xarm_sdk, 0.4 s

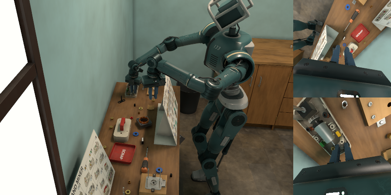R 576 -264 41, 0 -2 -100, -88 48 0, 15. L 500 297 371, 0 -1 -100, 98 18 0, 16. Base. Camera 654 1619 1275, -8 -82 -56, -100 8 2
right.set_servo_cartesian([575.8, -263.9, 41.2, -179.8, -0.9, -118.5])
right.set_gripper_position(120)
left.set_servo_cartesian([499.9, 296.5, 370.5, -180.0, 0.4, 100.4])
left.set_gripper_position(125)
base.move(0.0, 0.0, 0.0)

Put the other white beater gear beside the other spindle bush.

right.set_servo_cartesian([575.8, -263.9, 49.2, -179.8, -0.9, -118.5])
right.set_gripper_position(196)
left.set_servo_cartesian([499.9, 296.2, 370.7, -180.0, 0.3, 100.4])
